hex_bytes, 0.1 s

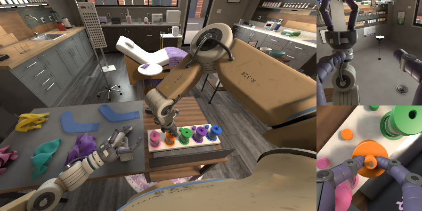R 76 524 307, 23 95 21, 73 -2 -68, 12, tips 0 -13 145, 0 15 146. L -109 428 244, 73 0 68, -68 0 73, 70, tips 0 43 146, 0 -43 146. Base. Head -22 46. Camera 1512, 1 71 70, 100 -1 0

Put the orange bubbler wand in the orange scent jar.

800800800800800800FFF8007A7819800873833800800800800800800719800800800800800800800800800800800
